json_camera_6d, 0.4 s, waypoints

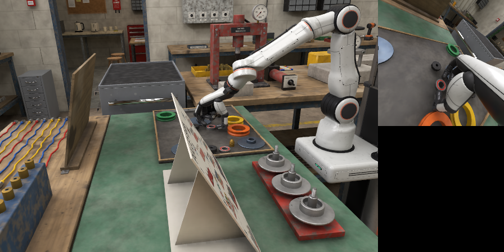R 97 9 1279, 3 93 38, -82 -19 53, 26, tips 23 33 155, 23 100 157, 9 62 105, -14 58 94, -30 56 84. Base. Camera 501, -3 -93 -37
{"arm": {"position": [0.097, 0.009, 1.279], "rotation": [-0.564, 0.326, -0.758, -0.825, -0.189, 0.533], "gripper": 0.026, "thumb": [0.023, 0.033, 0.155], "index": [0.023, 0.100, 0.157], "middle": [0.009, 0.062, 0.105], "ring": [-0.014, 0.058, 0.094], "little": [-0.030, 0.056, 0.084]}, "base": [0.000, 0.000, 0.000]}

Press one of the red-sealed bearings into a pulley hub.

{"arm": {"position": [0.097, 0.011, 1.280], "rotation": [-0.564, 0.325, -0.759, -0.825, -0.191, 0.531], "gripper": 0.021, "thumb": [0.024, 0.037, 0.154], "index": [0.024, 0.097, 0.157], "middle": [0.009, 0.062, 0.105], "ring": [-0.014, 0.057, 0.093], "little": [-0.030, 0.056, 0.085]}, "base": [0.000, 0.000, 0.000]}
